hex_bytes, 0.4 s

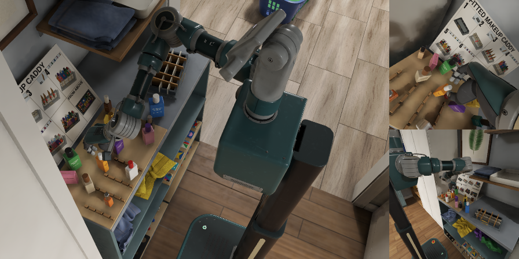R -245 1191 661, 0 100 0, -96 0 29, 25, tips 15 27 124, 23 67 126, 7 67 125, -10 40 66, -21 39 59. Base. Camera 1321, 5 84 54, 100 -6 0

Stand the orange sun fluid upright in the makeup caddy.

7ED7F18987F98207FFBC2800800800800800800800800800800800800800800800800800800
